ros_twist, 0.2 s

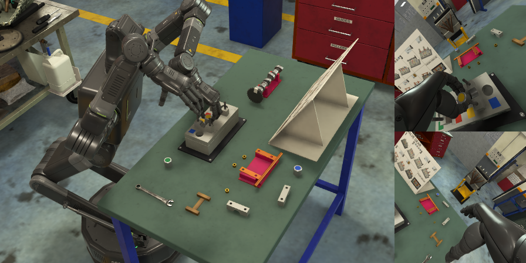R 429 -323 1239, 0 0 -100, 100 0 0, 96, tips 15 -12 123, 21 106 124, 4 106 125, -13 107 122, -28 104 102. L 433 -44 959, -1 0 -100, -97 24 1, 22, tips 15 -27 125, 23 -64 125, 6 -64 126, -10 -43 56, -22 -42 51. Camera 797 -1372 2119, -22 71 -67, 97 23 -7

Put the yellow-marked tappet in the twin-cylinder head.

right_twist: {linear: {x: 0.000, y: 0.000, z: 0.000}, angular: {x: 0.00, y: 0.00, z: 0.00}}
right_gripper: {position: 0.096}
right_thumb: {thumb_x: 0.000, thumb_y: 0.000, thumb_z: 0.000}
right_index: {index_x: 0.000, index_y: 0.000, index_z: 0.000}
right_middle: {middle_x: 0.000, middle_y: 0.000, middle_z: 0.000}
right_ring: {ring_x: 0.000, ring_y: 0.000, ring_z: 0.000}
right_little: {little_x: 0.000, little_y: 0.000, little_z: 0.000}
left_twist: {linear: {x: 0.002, y: 0.005, z: -0.006}, angular: {x: 0.00, y: 0.00, z: 0.00}}
left_gripper: {position: 0.007}
left_thumb: {thumb_x: 0.000, thumb_y: 0.000, thumb_z: 0.000}
left_index: {index_x: 0.000, index_y: 0.000, index_z: 0.000}
left_middle: {middle_x: -0.003, middle_y: 0.005, middle_z: -0.004}
left_ring: {ring_x: 0.000, ring_y: 0.000, ring_z: 0.000}
left_little: {little_x: 0.000, little_y: 0.000, little_z: 0.000}
